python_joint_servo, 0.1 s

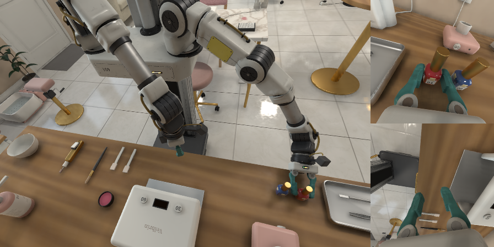R joints -47 59 9 79 -11 43 123, 356 210 906, 0 0 -100, 90 43 0, 34. L joints 70 107 -5 37 -83 -65 -141, 384 620 786, 94 0 -34, 0 -100 0, 29. Torso joints 747. Camera 616 365 1408, -56 -25 -79, -25 96 -12
right.servo_j([-0.814, 1.028, 0.152, 1.380, -0.190, 0.746, 2.155])
right.gripper.move(0.034)
left.servo_j([1.225, 1.860, -0.079, 0.653, -1.444, -1.135, -2.468])
left.gripper.move(0.029)
torso.move(0.747)

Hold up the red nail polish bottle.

right.servo_j([-0.814, 1.027, 0.152, 1.381, -0.190, 0.745, 2.155])
left.servo_j([1.244, 1.850, -0.115, 0.644, -1.484, -1.198, -2.446])
left.gripper.move(0.000)
